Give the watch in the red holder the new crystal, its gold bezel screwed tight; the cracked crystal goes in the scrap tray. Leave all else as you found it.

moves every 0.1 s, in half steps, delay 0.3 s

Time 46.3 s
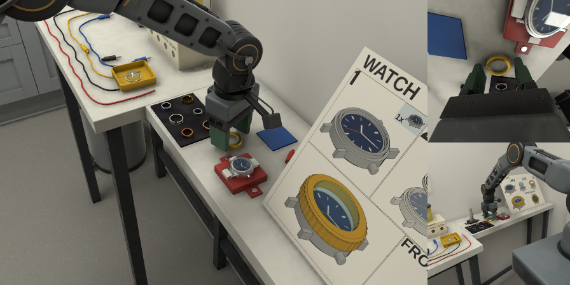C542 R512639411500600500436500423056e448545378

R499500498500500500460
R500500500500500500460
R500500500500500500460
hold
R500500500500500500460
R500498500500500500490
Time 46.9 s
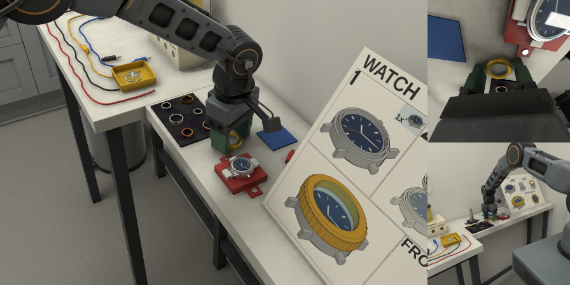C542 R513641411500600500436500423056e448546378

R500500500500500500490
R500500500500500500490
hold
hold
hold
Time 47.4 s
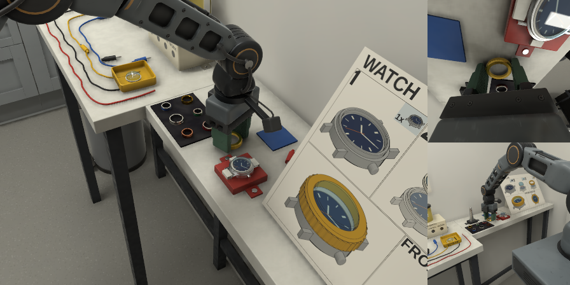C542 R513641411500600500436500423046e448546378

hold
R500496500
R499490498
R500478494
R501466489
R505454474
R506450457
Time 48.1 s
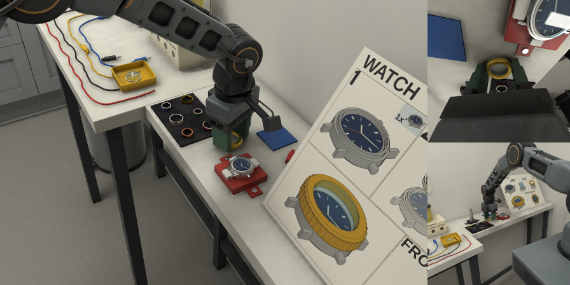C542 R512640411500600500436500423046e448545378

R509458437
R512472426
R513492428
R510508439
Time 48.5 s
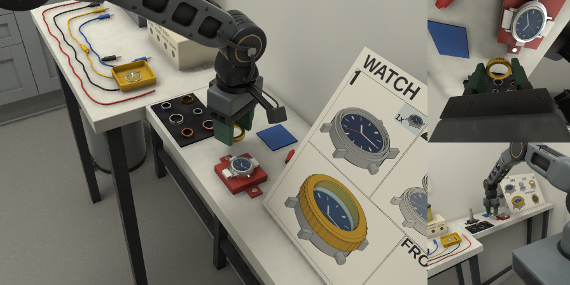C542 R513631405500600500436500423046e446539375

R507516460
R504516478
R502508491
hold
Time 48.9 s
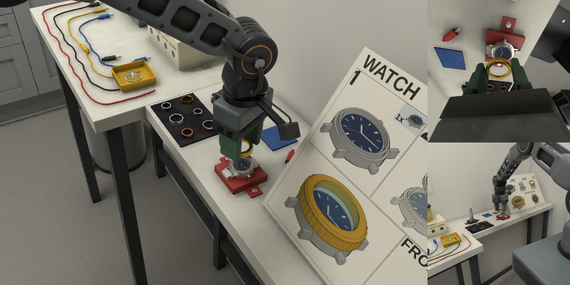C542 R516628390500600501436500423046e446535367

hold
R500500500
R500502500
R500506500
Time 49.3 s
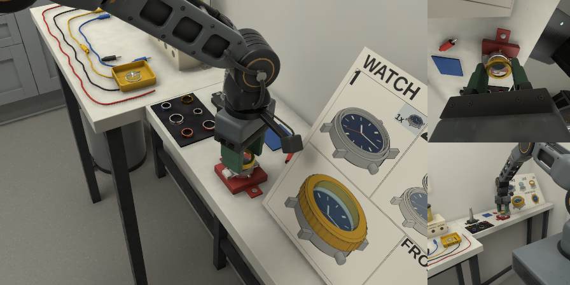C542 R516630387500600500436500423046e447536366

R501510502
R501514502
R501514502
R500512500
R500508500
